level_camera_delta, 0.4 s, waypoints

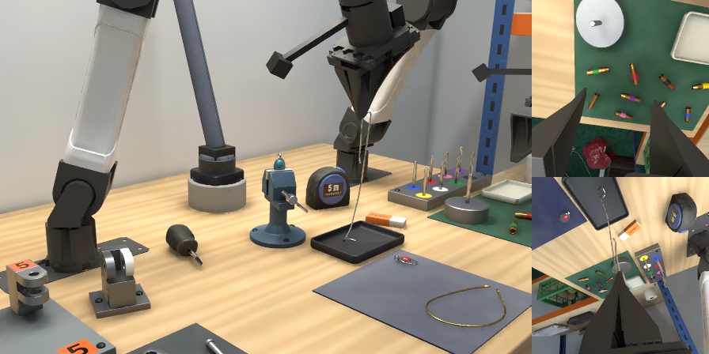R 130 137 804, 32 89 33, -54 -12 83, 0. L 412 215 913, -3 100 0, 74 2 67, 75. Camera 335, 0 28 96, 100 -2 0

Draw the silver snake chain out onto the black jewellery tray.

R498529499503497511500
